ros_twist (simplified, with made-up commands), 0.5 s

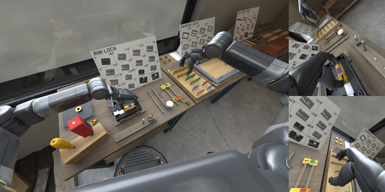R 516 -357 172, -1 0 -100, 100 -1 -1, 66, tips 15 6 124, 24 88 126, 6 88 126, -10 40 66, -21 39 60. L 401 9 51, -2 1 -100, -31 95 1, 57, tips 13 -10 124, 23 -81 125, 7 -83 125, -10 -43 56, -22 -42 51. Base. Head -11 51. Camera 101 -17 556, 56 -12 -82, -20 -98 1

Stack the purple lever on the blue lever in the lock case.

right_twist: {linear: {x: 0.000, y: 0.000, z: 0.000}, angular: {x: 0.00, y: 0.00, z: 0.00}}
right_gripper: {position: 0.087}
right_thumb: {thumb_x: 0.000, thumb_y: -0.016, thumb_z: 0.000}
right_index: {index_x: 0.000, index_y: 0.017, index_z: 0.000}
right_middle: {middle_x: 0.000, middle_y: 0.017, middle_z: 0.000}
right_ring: {ring_x: 0.000, ring_y: 0.000, ring_z: 0.000}
right_little: {little_x: 0.000, little_y: 0.000, little_z: 0.000}
left_twist: {linear: {x: 0.000, y: 0.000, z: 0.000}, angular: {x: 0.00, y: 0.00, z: 0.00}}
left_gripper: {position: 0.066}
left_thumb: {thumb_x: -0.003, thumb_y: 0.057, thumb_z: 0.008}
left_index: {index_x: 0.002, index_y: -0.033, index_z: 0.002}
left_middle: {middle_x: 0.001, middle_y: -0.035, middle_z: 0.006}
left_ring: {ring_x: 0.000, ring_y: 0.005, ring_z: 0.012}
left_little: {little_x: 0.002, little_y: 0.005, little_z: 0.015}
cmd_vel: {linear: {x: 0.000, y: 0.000}, angular: {z: 0.000}}
head: {pan: 0.00, tilt: 0.00}
